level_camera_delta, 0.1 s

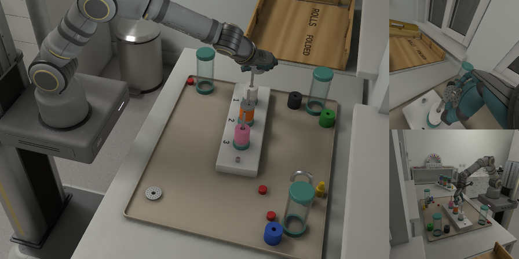R 175 806 1057, -5 92 40, 99 0 11, 23, tips 13 15 91, 14 63 91, 5 38 53. Base. Camera 969, 0 70 71, 100 0 0

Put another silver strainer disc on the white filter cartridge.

R491499510501495500485t500506498i501492498m500500500 B500500500
